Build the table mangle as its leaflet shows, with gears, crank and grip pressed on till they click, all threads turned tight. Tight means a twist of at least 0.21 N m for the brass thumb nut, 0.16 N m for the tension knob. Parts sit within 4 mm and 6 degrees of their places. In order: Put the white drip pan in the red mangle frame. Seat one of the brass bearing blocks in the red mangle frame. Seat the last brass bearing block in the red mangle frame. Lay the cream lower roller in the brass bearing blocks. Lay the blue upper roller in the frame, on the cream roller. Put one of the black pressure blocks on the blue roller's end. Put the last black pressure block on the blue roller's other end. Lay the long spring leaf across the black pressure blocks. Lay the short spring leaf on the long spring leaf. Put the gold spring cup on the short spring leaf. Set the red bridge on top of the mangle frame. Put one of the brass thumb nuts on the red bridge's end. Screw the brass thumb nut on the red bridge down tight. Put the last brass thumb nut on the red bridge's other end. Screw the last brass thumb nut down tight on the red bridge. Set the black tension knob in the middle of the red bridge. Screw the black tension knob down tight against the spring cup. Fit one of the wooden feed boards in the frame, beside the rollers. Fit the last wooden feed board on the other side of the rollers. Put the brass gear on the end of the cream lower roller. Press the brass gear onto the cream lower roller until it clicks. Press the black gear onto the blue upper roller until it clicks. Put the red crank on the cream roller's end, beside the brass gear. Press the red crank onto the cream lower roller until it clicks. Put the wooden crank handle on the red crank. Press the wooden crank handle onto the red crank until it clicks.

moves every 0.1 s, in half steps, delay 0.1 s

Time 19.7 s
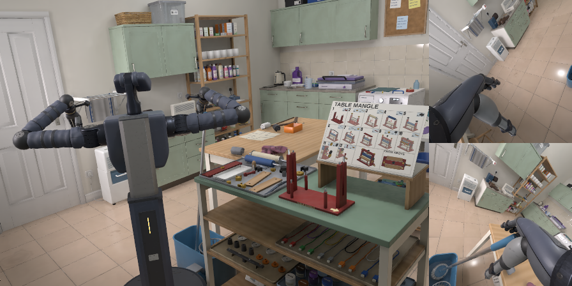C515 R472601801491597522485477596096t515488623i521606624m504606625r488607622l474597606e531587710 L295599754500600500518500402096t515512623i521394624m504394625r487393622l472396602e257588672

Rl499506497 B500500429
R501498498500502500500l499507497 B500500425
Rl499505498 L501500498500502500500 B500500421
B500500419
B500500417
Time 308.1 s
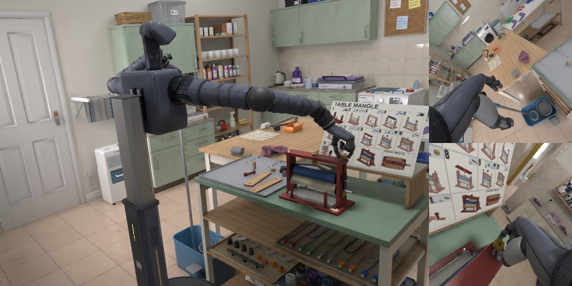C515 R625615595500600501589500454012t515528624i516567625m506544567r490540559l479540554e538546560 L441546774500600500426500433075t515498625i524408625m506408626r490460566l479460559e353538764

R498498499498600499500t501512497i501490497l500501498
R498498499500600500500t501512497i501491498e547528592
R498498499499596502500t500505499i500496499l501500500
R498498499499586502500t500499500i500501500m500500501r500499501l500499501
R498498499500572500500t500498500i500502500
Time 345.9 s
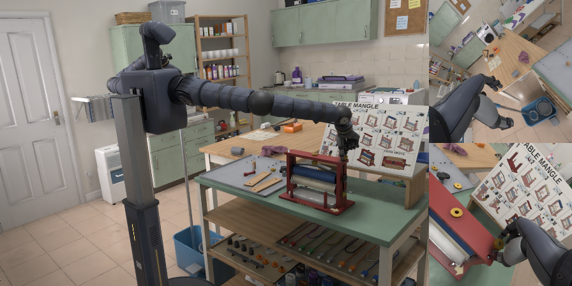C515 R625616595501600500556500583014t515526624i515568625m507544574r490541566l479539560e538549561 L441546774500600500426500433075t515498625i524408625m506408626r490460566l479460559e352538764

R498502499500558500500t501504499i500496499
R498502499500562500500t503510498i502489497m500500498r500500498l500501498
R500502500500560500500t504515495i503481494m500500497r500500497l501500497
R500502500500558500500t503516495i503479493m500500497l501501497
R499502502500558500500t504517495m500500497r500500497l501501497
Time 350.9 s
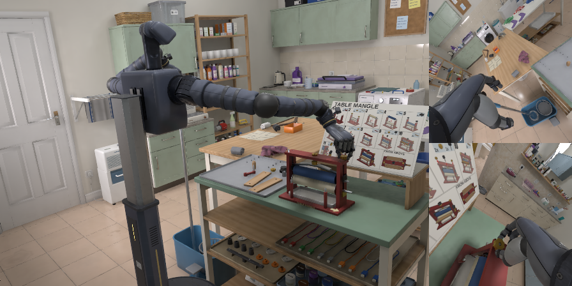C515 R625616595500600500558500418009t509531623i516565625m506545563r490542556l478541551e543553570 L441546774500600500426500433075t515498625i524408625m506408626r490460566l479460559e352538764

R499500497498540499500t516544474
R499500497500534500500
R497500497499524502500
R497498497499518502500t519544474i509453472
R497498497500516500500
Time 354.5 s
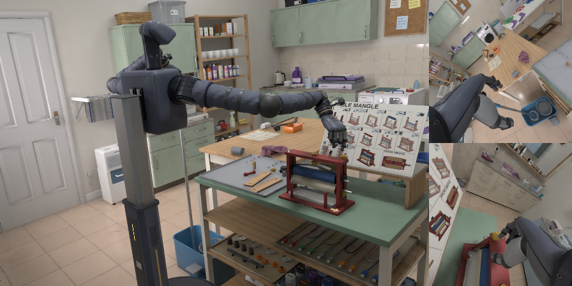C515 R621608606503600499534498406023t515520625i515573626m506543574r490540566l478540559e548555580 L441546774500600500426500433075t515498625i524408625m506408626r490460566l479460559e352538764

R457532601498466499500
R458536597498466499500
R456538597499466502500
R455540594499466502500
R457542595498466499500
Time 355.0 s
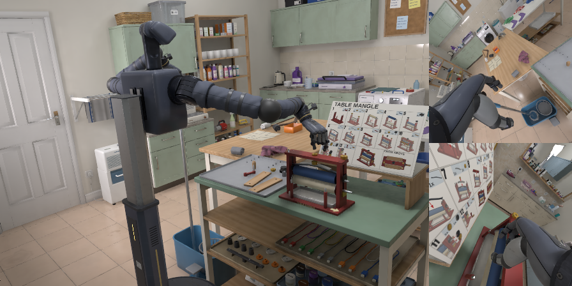C515 R609617632503600498562497421023t515520625i515573626m506543574r490540566l478540559e548561584 L441546774500600500426500433075t515498625i524408625m506408626r490460566l479460559e352538764

R457542595500466500500e505522539
R455542594499464502500
R457542595499464502500
R455544594499464502500
R456542592500464500500
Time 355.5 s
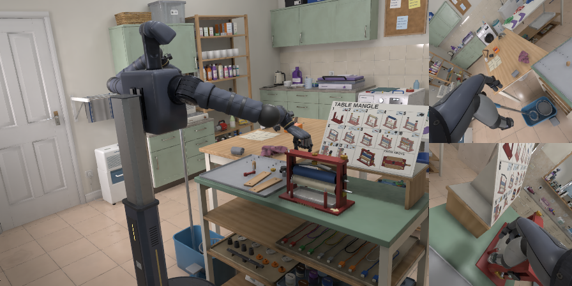C515 R596629658503600498584496446023t515520625i515573626m506543574r490540566l478540559e549568595 L441546774500600500426500433075t515498625i524408625m506408626r490460566l479460559e352538764

R456542592500464500500e498524551
R457542595499464502500e497520553
R459542596501462503500e493522556
R457542595501462503500e490524554
R458542593501464503500e488522558
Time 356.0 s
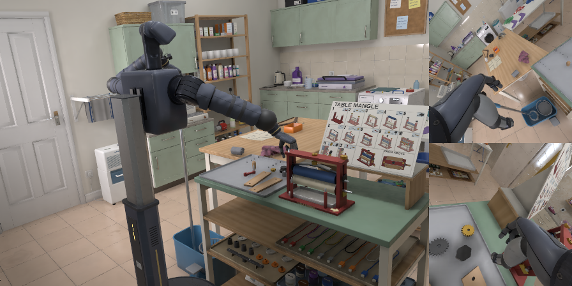C515 R585640683502600498597497478023t515520625i515573626m506543574r490540566l478540559e548575610 L441546774500600500426500433075t515498625i524408625m506408626r490460566l479460559e352538764

R460540594502464501500e486520559
R460538594502464501500
R463538586501466503500
R468536574501472503500
R477534560504476502500
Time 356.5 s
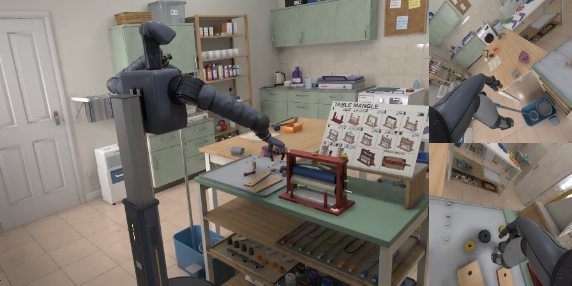C515 R574651708501600499599499510023t515520625i515573626m506543574r490540566l478540559e543581626 L441546774500600500426500433075t515498625i524408625m506408626r490460566l479460559e353538764

R482538547504478502500
R488534532502484501500
R494520515
hold
hold
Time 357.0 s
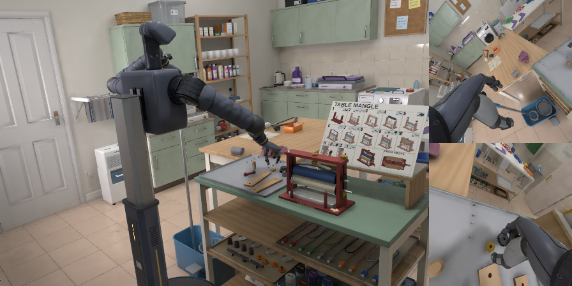C515 R570659717500600500597500524023t515520625i515573626m506543574r490540566l478540559e538584635 L441546774500600500426500433075t515498625i524408625m506408626r490460566l479460559e352538764

hold
hold
R502516501500498500500
R501534503e490506513
R499540502500498500500
R499534502
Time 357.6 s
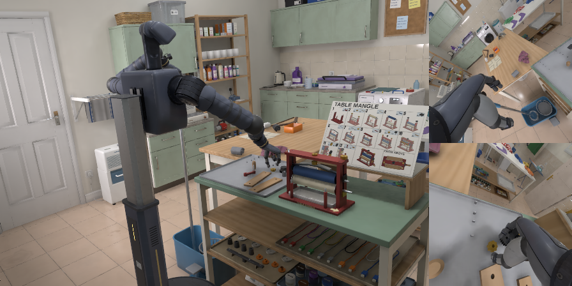C515 R570663718500600500597500525023t515520625i515573626m506543574r490540566l478540559e537585636 L441546774500600500426500433075t515498625i524408625m506408626r490460566l479460559e352538764

R500528500
R500518500
R501510498
hold
hold
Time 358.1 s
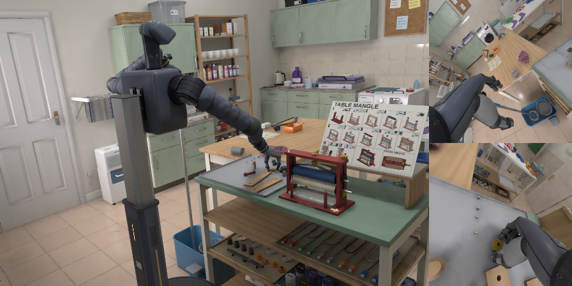C515 R570669718500600500597500525023t515520625i515573626m506543574r490540566l478540559e535587638 L441546774500600500426500433075t515498625i524408625m506408626r490460566l479460559e352537764

Rt500505500i500496500
Rt500506500i500495500
Rt500506500i500495500
Rt500505500i500495500
Rt500505500i500495500
Rt500505500i500494500
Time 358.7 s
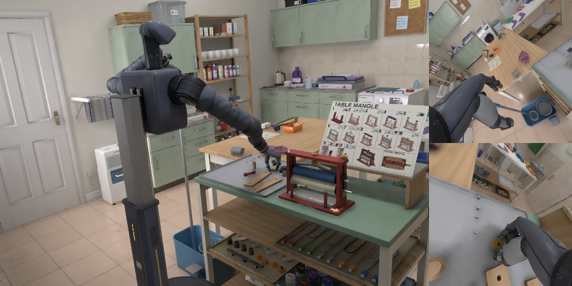C515 R570669718500600500597500525014t515527625i516567626m506543574r490540566l478540559e535587638 L441546774500600500426500433075t515498625i524408625m506408626r490460566l479460559e352537764

Rt500504499i500496499
Rt501508497i501492497m500500498r500500498l501500499
R500500500t501513496i502487496m500500497r500500497l501500497
Rt501514496m500500497
Rm500500497r500500497
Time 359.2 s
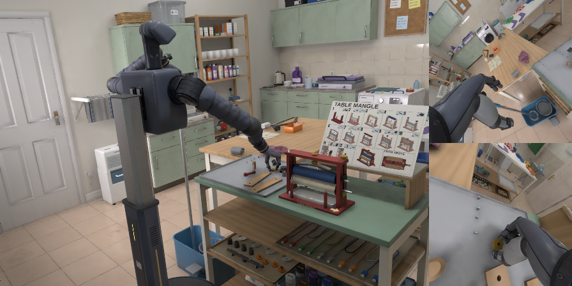C515 R570669718500600500597500525011t515528624i516565625m506544572r490540564l479540557e535587638 L441546774500600500426500433075t515498625i524408625m506408626r490460566l479460559e352537764

Rm500500497r500500497l500500498
Rm500500497l501501498
Rm500500497r500500497l501501498
Rm500500497l500501498
Rm500500497r500501497l500500498
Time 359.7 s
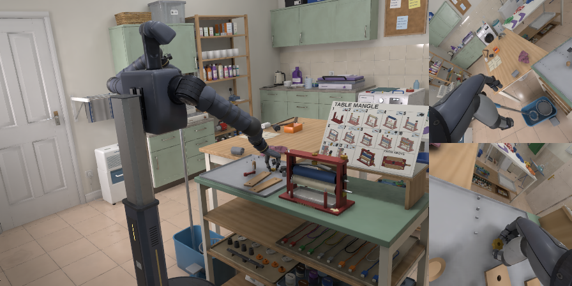C515 R570669718500600500597500525011t515529624i516565625m507544568r491540560l479540554e535587638 L441546774500600500426500433075t515498625i524408625m506408626r490460566l479460559e352537764

hold
Rm500500497l500501498
R500498500r499501499
hold
Rm500501499r499501499
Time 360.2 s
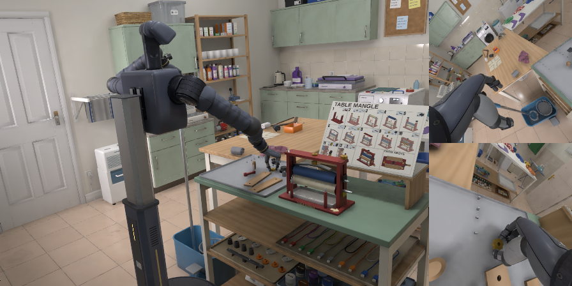C515 R570669718500600500597500525011t515529624i516565625m507544564r490541557l479542551e535587638 L441546774500600500426500433075t515498625i524408625m506408626r490460566l479460559e352537764

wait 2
R498486499r500502499
R498468499
R500448500
R503434497500498500500
R512426488498486504500e537462464
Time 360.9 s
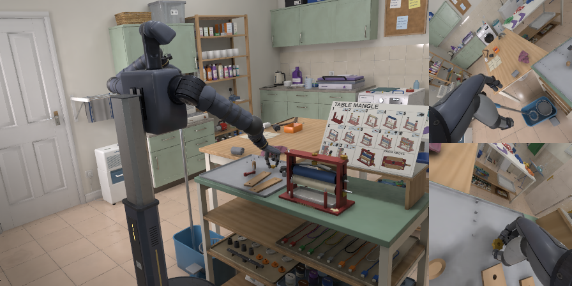C515 R570662718500600500597500525011t515529624i516565625m507545563r490543556l478542551e537585636 L441546774500600500426500433075t515498625i524408625m506408626r490460566l479460559e352537764

R520426478498472506500e545452450
R526432465499466508500
R527438457498466510500
R530442450498466510500
R527444446499464508500
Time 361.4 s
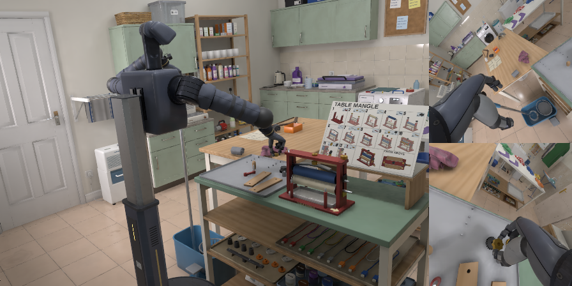C515 R575644711495600498588505547011t515529624i516565625m507545563r490543556l478542551e547574622 L441546774500600500426500433075t515498625i524408625m506408626r490460566l479460559e352538764

R523446442497464507500
R519448441497466507500
R516450437499466506500
R512450436500464504500
R508452431498464504500
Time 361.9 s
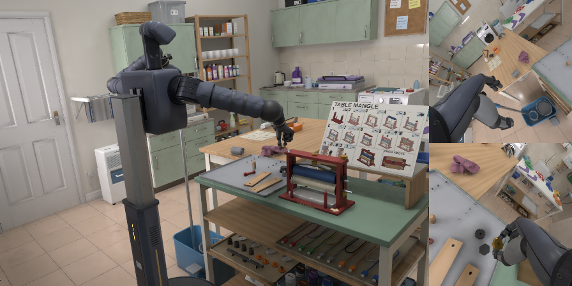C515 R581629695491599494568511572011t515529624i516565625m507545563r490543556l478542551e552563603 L441546774500600500426500433075t515498625i524408625m506408626r490460566l479460559e352538764

R504454430498466504500e494462432
R500456430501466503500e490464433
R496458429502464501500e486468435
R494460428502464501500e483472438
R491462429502464501500e480476441
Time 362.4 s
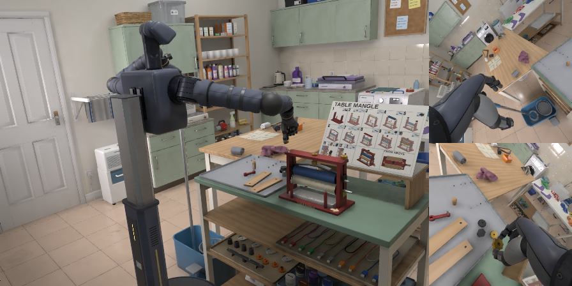C515 R582617676492599491541511591011t515529624i516565625m507545563r490543556l478542551e550554584 L441546774500600500426500433075t515498625i524408625m506408626r490460566l479460559e352538764

R490466428503464499500e478476445
R490470428503464499500
R487472429503466499500
R487474429504466500500
R487480429504464500500
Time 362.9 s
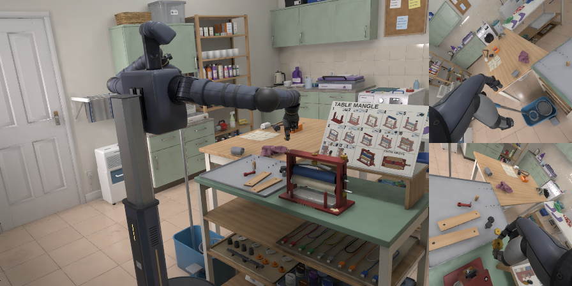C515 R579608657496600492509508599011t515529624i516565625m507545563r490543556l478542551e544547568 L441546774500600500426500433075t515498625i524408625m506408626r490460566l479460559e352538764

R488486432505464498500
R489494434507466499500
R491504440507466499500
R495520452506470501500
R495532465504476500500t502512497i501487496
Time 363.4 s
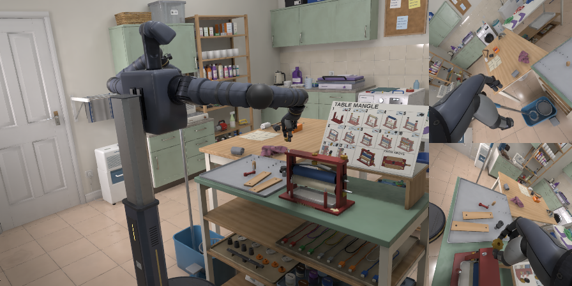C515 R576605639500600498477502597011t515529624i516565625m507545563r490543556l478542551e536542558 L441546774500600500426500433075t515498625i524408625m506408626r490460566l479460559e352538764

R498524484502486501500
R500508496
hold
hold
hold
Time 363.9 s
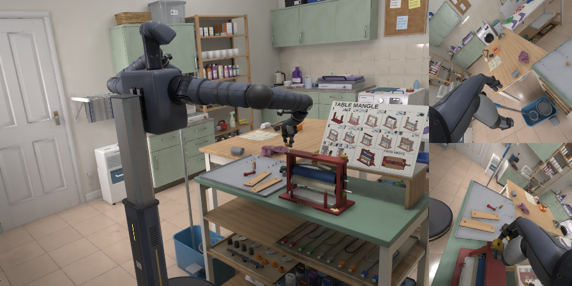C515 R576609635500600500466500594011t516528624i515565625m507545563r490543556l478542551e536542557 L441546774500600500426500433075t515498625i524408625m506408626r490460566l479460559e352538764

R502504501
R503508503501500503500
R503510503
R502510501
R498510499
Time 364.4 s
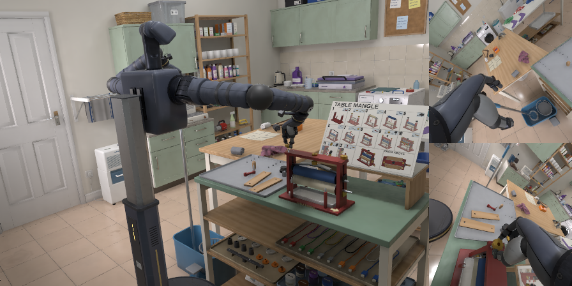C515 R577611635499600500466499594011t516528624i515565625m507545563r490543556l478542551e537543558 L441546774500600500426500433075t515498625i524408625m506408626r490460566l479460559e352538764

R498508499
R498508499
R500510500
R500510500
R500510500
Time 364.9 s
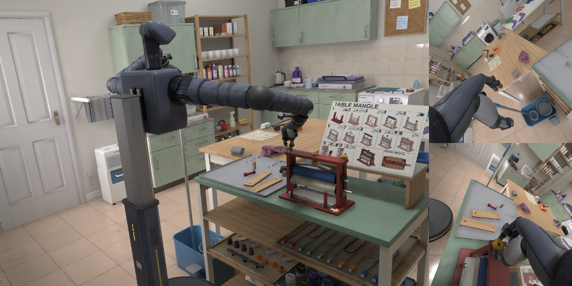C515 R576614635499600500466499594011t516528624i515565625m507545563r490543556l478542551e537544559 L441546774500600500426500433075t515498625i524408625m506408626r490460566l479460559e352538764

Rt500513496
hold
hold
R500500500498540499500t501517495i503483494
R500500500498580499500t501518495i503482494
R499500497498582499500t501519495
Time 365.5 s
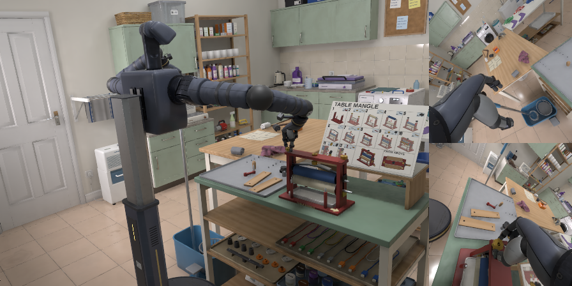C515 R576615635499600499477500597011t515528624i515564625m507545563r490543556l478542551e536543557 L441546774500600500426500433075t515498625i524408625m506408626r490460566l479460559e352538764

R499500497500570500500
R501502498500564500500
R500502500498560499500
R500500500498558499500
R500500500500558500500
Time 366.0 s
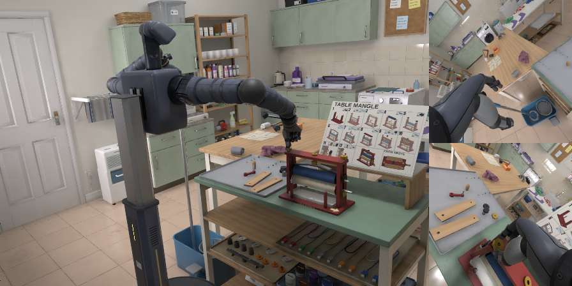C515 R576615635499600499542501591011t513529624i515565625m507545563r490543556l478542551e529537550 L441546774500600500426500433075t515498625i524408625m506408626r490460566l479460559e352538764

R500502500500560500500t505519494
R500502500500566500500
R500500500498570499500
R502500501498578499500
R502500501498590499500
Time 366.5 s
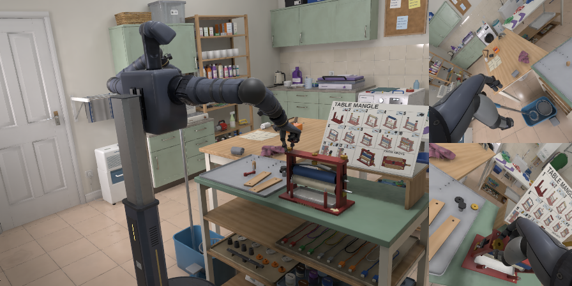C515 R576615635498600500585502553011t514529624i515565625m507545563r490543556l478542551e530537551 L441546774500600500426500433075t515498625i524408625m506408626r490460566l479460559e352538764

R501500503498598499500
R501500503498600499500e552546566
R501500503498600499500t501510498i501491498
R501500503497600501500t501500500i501500500
R500500500496580500500t501499500i500502500
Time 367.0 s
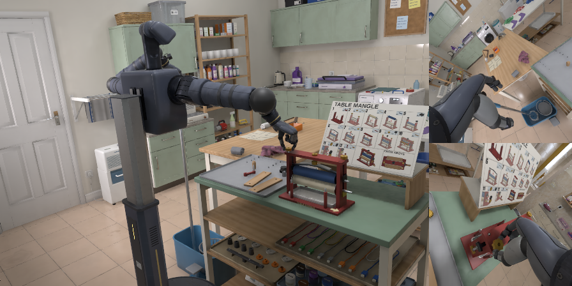C515 R576615635499600501595501468012t514528624i515564625m507545563r490543556l478542551e541548564 L441546774500600500426500433075t515498625i524408625m506408626r490460566l479460559e352538764

R498498499496544498500t502498500i500503500
R498498499498492499500t501497500i499503500
R499500497500442500500t501495500i500505500m500499503r500499502l500499501
R497500497499412502500i500503500m500499506r500496504l501497503
R497498497499400502500t500498500i500502500r500499505l500498505
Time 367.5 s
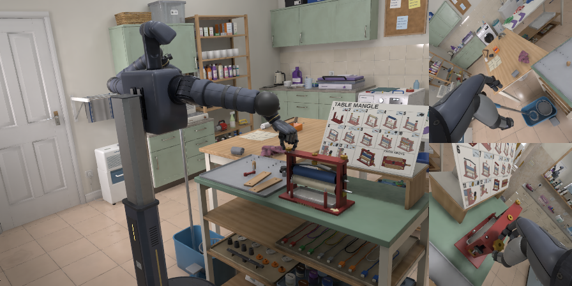C515 R576615635500600500588500452018t514524625i515569625m507544563r490543556l478542551e543551569 L441547774500600500426500433075t515498625i524408625m506408626r490460566l479460559e352538764

R498500499500398500500m500500506r500499503l500499503
R500500500500398500500m500500506r500501504l500500502
R500500500500406500500l501500502
R500500500502418501500r500501503
R500500500502424501500r500500502l500500502
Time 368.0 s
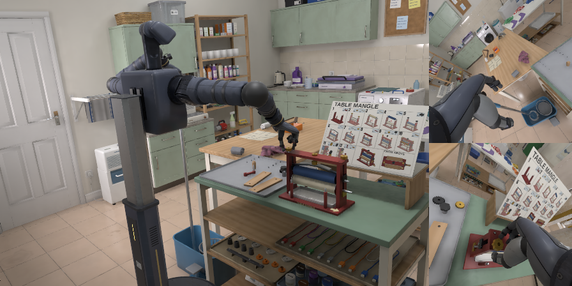C515 R576615635500600498592500540021t515522625i515571625m507543573r490541563l478539556e532539552 L441546774500600500426500433075t515498625i524408625m506408626r490460566l479460559e352538764

R501498498502432501500l500500502
R501498498502438501500r500499501
R503498499502442501500r500499501l501500502
R502500501502442501500
R502500501500442500500r500499501
